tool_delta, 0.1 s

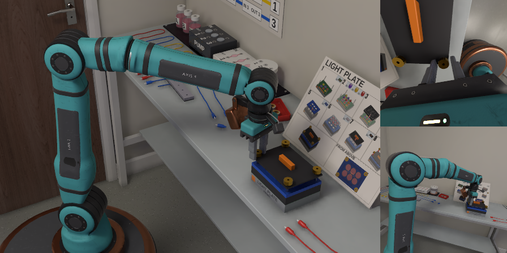R 181 1000 1343, 0 100 0, -72 0 -69, 33. Base. Camera 1110, -1 56 83, 100 2 0

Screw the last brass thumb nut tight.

R500500500499500507467 B500500500
